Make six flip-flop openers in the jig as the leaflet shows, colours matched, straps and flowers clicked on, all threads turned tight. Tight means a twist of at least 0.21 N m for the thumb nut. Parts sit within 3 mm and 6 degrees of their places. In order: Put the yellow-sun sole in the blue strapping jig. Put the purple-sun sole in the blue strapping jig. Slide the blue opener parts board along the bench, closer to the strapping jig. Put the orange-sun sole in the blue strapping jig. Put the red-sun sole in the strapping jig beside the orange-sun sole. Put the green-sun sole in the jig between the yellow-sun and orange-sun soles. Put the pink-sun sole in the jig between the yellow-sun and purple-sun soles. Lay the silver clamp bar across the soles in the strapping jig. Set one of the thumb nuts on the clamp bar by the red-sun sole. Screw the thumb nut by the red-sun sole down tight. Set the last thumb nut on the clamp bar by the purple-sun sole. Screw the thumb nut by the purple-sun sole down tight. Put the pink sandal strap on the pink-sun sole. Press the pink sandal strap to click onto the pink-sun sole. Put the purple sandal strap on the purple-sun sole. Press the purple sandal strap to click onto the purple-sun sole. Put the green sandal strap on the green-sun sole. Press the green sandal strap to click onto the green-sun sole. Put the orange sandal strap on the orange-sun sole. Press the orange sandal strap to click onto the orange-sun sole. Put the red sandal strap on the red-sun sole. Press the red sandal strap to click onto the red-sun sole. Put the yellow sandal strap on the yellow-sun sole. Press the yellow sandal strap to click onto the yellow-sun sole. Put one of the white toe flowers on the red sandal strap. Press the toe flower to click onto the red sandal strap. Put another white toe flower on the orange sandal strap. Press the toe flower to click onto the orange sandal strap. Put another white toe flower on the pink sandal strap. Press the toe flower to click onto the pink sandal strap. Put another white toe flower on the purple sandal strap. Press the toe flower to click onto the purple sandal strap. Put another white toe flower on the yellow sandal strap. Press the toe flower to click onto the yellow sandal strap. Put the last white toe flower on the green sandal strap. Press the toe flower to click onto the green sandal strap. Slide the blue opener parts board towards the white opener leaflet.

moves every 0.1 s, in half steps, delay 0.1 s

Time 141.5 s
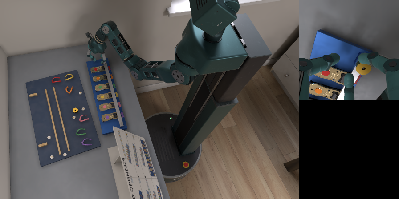C561 R452774463500600500598500518040t500472652i526515653m476514652e511747425

R526500516
R510500514
R500500506i498499499
hold
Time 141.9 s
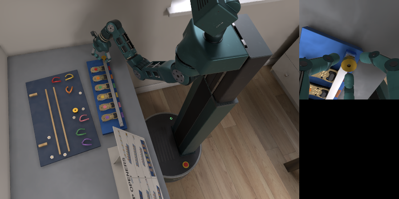C561 R457774466500600500598500518041t500472652i526515653m476514652e515748427

hold
R512500474
R521500448
R511502442
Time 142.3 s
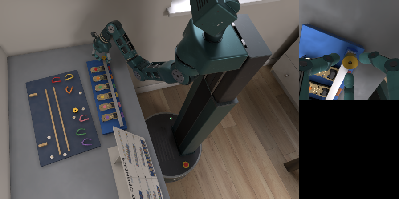C561 R459774463500600500598500518040t500472652i525514652m476514652e515749426

R491500454
R468500472
R454500489i498499500
R448500513500500502500
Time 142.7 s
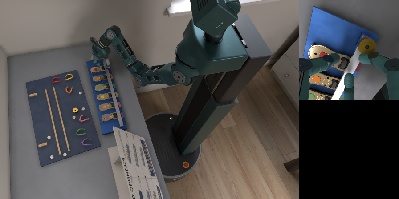C561 R457774454501600500599499517038t500472652i523513652m476514652e515752420

R456504533i502501501
R479504544i504502502
R507504544i506503502
R534500530
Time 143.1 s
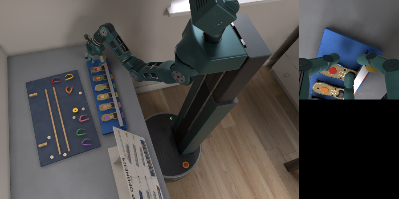C561 R449775460501600500598499517037t500472652i522513652m476514652e510747424

R548498511i504502501
R552500489
R542500467
R519500456i497498499
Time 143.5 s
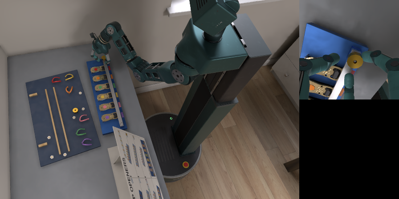C561 R458774462500600500598500518043t500472652i529517654m476514652e515750425

R493500456i496498498
R468500470
R456500489
R452500513i498499500
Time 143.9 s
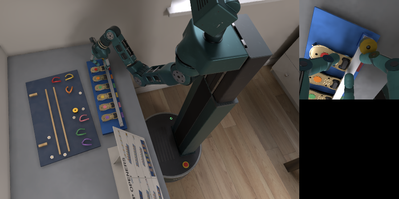C561 R456774454500600500599500517039t500472652i524514652m476514652e515753420

R458502533
R479504546i503502502
R505502546i505503502
R534500530i505503502
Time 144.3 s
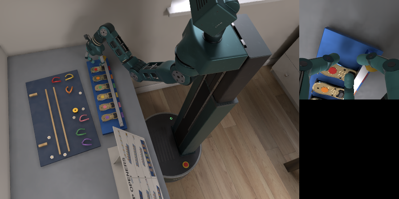C561 R449775460500600500598500517037t500472652i521512651m476514652e510747424

R548498511
R552500489i503502501
R542500467
R519500456i496498499
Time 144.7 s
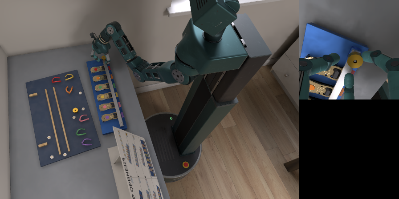C561 R458774462500600500598500518043t500472652i530517654m476514652e515750425

R492500458i496498499
R468502472i496498499
R456502489
R450500511i498499499
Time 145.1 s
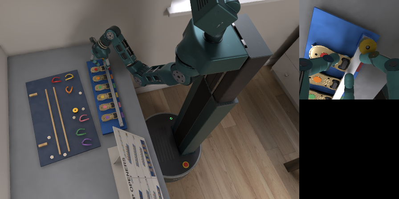C561 R456774454500600500599500517039t500472652i524514652m476514652e515753420

R458502533
R479504546i503502501
R507502544i504502501
R534500530i505503502
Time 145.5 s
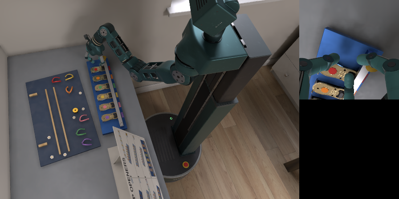C561 R449775460501600500598499517037t500472652i522513651m476514652e510747424

R546498515
R542500515i503502501
R526500516
R508498514i498499499
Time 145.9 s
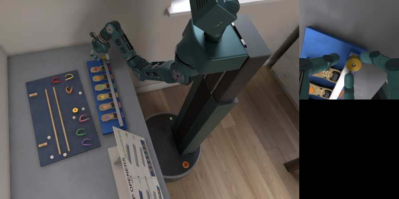C561 R457775465500600500598500518041t500472652i527516653m476514652e514749426

R500500506
Ri498499499
hold
R502498500500498500500t500502500i498499500m501499500
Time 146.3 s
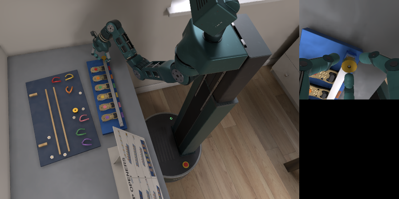C561 R457775466500600500598500517040t500472652i525515652m476514652e515748427

R500500500500484500500t500503499i497498499m503498499
R500502500500466500500t500507498i491495497m509495497
R500502500500448500500t500501500i499499500m501499500
R500500502500440500500t500504499i495497498m505497498
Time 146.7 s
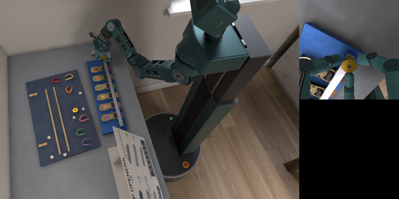C561 R457775466500600500594500534029t500477651i520512651m481511651e514747428

R500498500500446500500t500497501i503502502m496502502
R500500500500460500500t500500501i501500501m499500501
R500500498500480500500t500505501i496498502m504498502
R500500500500494500500t500511501i491495501m509495501
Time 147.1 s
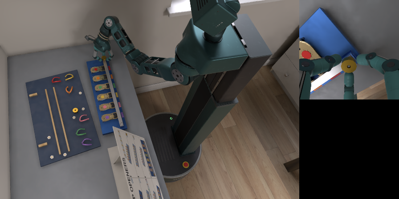C561 R457775466500600500577500564031t500476652i521512652m480512652e512743432

Rt500511500i490494500m510494500
Rt500504498i495497497m505497497
Rt500513491i483490488m517490487
R500502500500504498500t500522485i473484479m527484478
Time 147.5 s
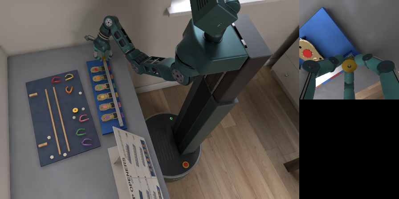C561 R457774466500600500577500564022t500480654i517510653m483510654e512742432

R500500500500520500500t500518490i479488486m522487486
R502498500500536500500t500516492i480489488m520488488
R502498500500546500500
R502498500500548500500t500517491i479488486m521488486
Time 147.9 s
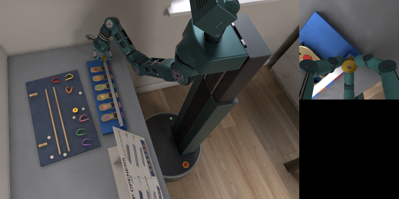C561 R457775466500600500586500550021t500481652i516509652m484509652e513744431

R502498500500550500500t500520490i476486484m524486484
R502498500502550500500t500522488i473484481m527484481
R502498500502548500500t500523487i472484480m528484480
R502498500500548500500
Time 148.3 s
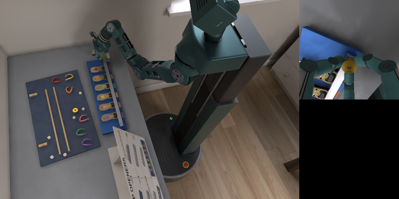C561 R457775466500600500598499517020t500481652i516509652m484509652e514748427

R502498500500548500500
R502498500500550500500
R502496500502550500500
R502496500502546500500
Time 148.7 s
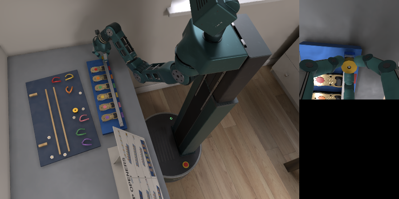C561 R457775466500600500598500482020t500481651i516509651m484509652e515750424

R502496498502528500500
R502496500500512500500
hold
hold
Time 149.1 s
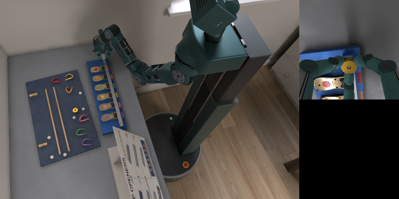C561 R457775466500600500594500466020t500482651i515509651m484509652e515752422

R500496498t500517491i479488486m523486485
Rt500506497i493496496m508495496
R502498498t500499500i501500500m500500501
Rt500499500m499500500
R500498498t500499500i501501500m499501500
R500500498500500500500t500499499i501501499m499501499
R500500498t500495500i505503500m495503500
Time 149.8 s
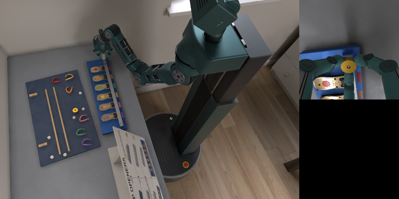C561 R457775466500600500594500466025t500479652i518510652m482510653e515751422

R502500500t500493500i506503500
Rt500495501
hold
Ri501500501
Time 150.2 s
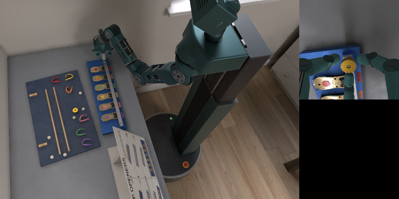C561 R457775466500600500594500466036t500473652i523513652m477513652e515752422

hold
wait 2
R500500500500484500500t500501500i499499500
R500500500500466500500
R500500500500448500500t500501500
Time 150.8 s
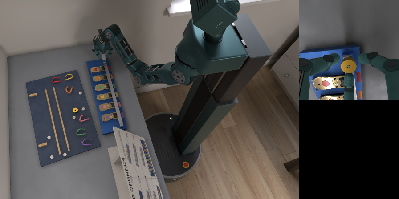C561 R457775466500600500595500470038t500472652i524514653m477513653e515751422

R500500500500434500500
R498498500500426500500
R500498500498424500500
R500500500498428500500
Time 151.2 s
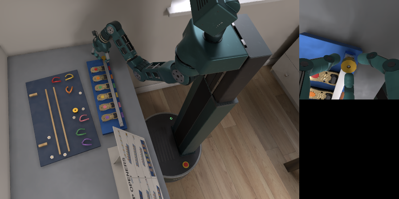C561 R457775466501600501599499514036t500473652i523513653m477513653e515749426

R500500502498434502500
R500500500500448502500
R500498500500464500500t500502500i497498500m503499500
R500500498500480500500t500508500i492496500m507496500
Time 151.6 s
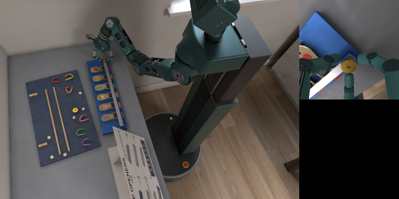C561 R457775466499600500582500558036t500473652i523513653m477513653e513743431

Rt500512500i489494500m511494500
R500500500t500512500i490494500m511494500
Rt500502498i494497496m504497497
Rt500511492i483490488m515491489
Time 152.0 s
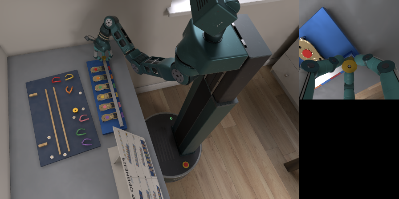C561 R457774466499600500576500565023t500481654i517510654m483510654e512742432

Rt500520487i473484479m526485480
Rt500523487i470483478m529484479
R500498500500504500500
R500498500500520500500
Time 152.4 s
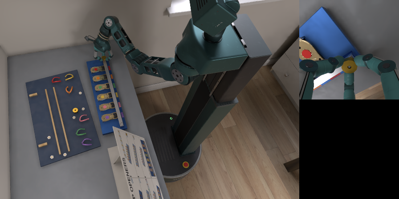C561 R457775466500600500576500565020t500482651i516509652m484509651e512742432

R500496500500536500500
R500496500500546500500
R500498502500550500500
R500498502500550500500
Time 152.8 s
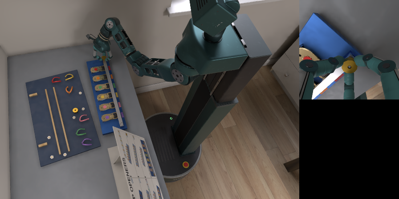C561 R457775466500600500588500547020t500482651i516509652m484509651e513745430

R502498500500550500500
R502498500500550500500
R502498500500550500500
R502498496500550500500
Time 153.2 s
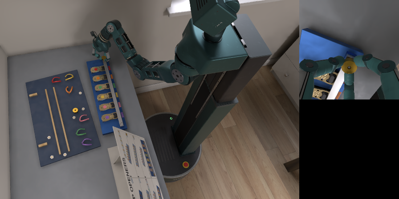C561 R457775466500600500599500513020t500482651i515509652m483510652e515748427

R502498496500550500500
R500498494500550500500
R500498494500546500500
R500498494500530500500
